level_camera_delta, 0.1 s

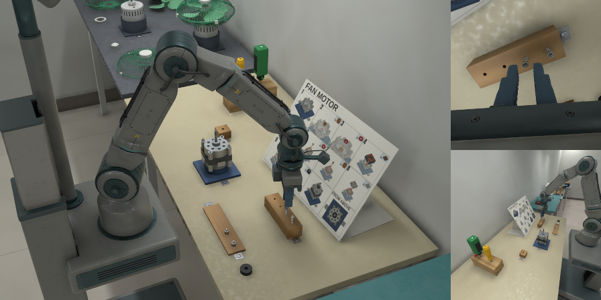R 162 1018 1162, 0 100 0, 7 0 -100, 18. Base. Camera 1112, -1 59 81, 100 1 0

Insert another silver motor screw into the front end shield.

R500517501 B500500500
